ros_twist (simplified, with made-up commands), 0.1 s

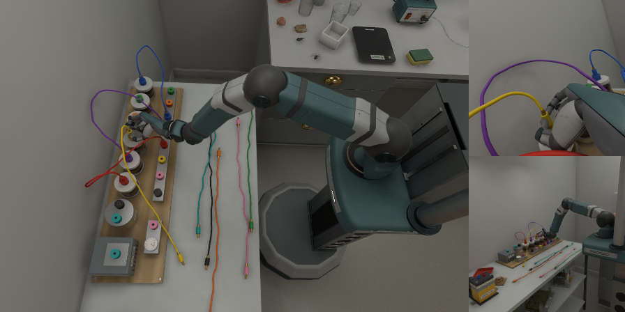R 797 -138 123, 85 39 -36, 45 -89 10, 3, tips 18 33 107, 19 56 108, 7 45 62. Base. Camera 477 358 994, -5 -44 -90, -100 -1 6

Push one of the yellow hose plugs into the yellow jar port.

twist: {linear: {x: 0.000, y: 0.000, z: 0.000}, angular: {x: 0.00, y: 0.00, z: 0.00}}
gripper: {position: 0.000}
thumb: {thumb_x: -0.007, thumb_y: 0.020, thumb_z: -0.001}
index: {index_x: -0.002, index_y: -0.016, index_z: -0.009}
middle: {middle_x: 0.000, middle_y: 0.000, middle_z: 0.011}
cmd_vel: {linear: {x: 0.000, y: 0.000}, angular: {z: 0.00}}
